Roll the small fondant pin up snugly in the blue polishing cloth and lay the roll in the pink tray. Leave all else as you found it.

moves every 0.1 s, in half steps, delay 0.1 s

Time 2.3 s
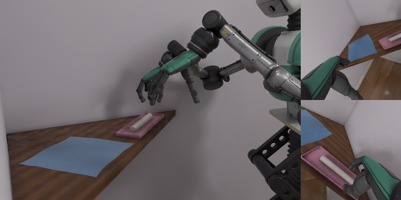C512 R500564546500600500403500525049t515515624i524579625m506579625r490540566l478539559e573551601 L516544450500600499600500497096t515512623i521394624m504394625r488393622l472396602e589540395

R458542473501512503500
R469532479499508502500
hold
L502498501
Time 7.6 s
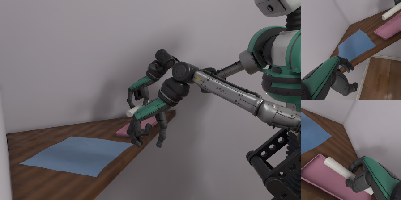C512 R486571537500600499406500534018t515530624i524563625m506563625r490541557l478541551e563552585 L494574445500600500597500474040t515481624i524426625m506425625r490460566l479461560e581549388

B537549479
B539552477
R501498498 B540552477
B539551478
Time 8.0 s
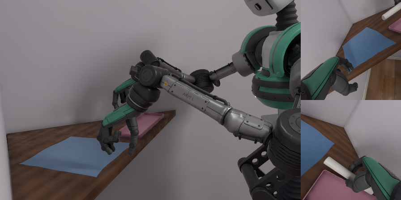C512 R473571527500600500408500539018t515530624i524563625m506563625r490543556l478541551e554552573 L477574435500600500595500469040t515481624i524426625m506425625r490460566l479461560e563549375

B537549479
B533544481
B528537483
B522530487
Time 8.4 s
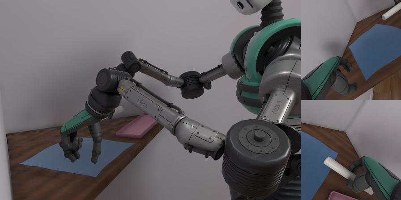C512 R457571517500600500411500545018t515530624i524563625m506563625r490543556l478541551e542552558 L455574425501600500593499463040t515481624i524426625m506425625r490460566l479461560e538549361

B515521491
B508511495
hold
hold
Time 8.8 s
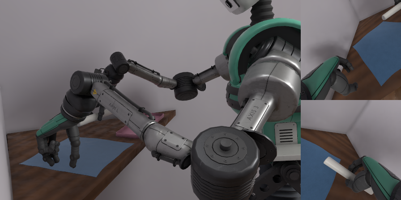C512 R450571513500600500412500547018t515530624i524563625m506563625r490543556l478541551e536552552 L445575421501600500592499460040t515481624i524426625m506425625r490460566l479461560e527549354

hold
hold
hold
R498502463500496500500
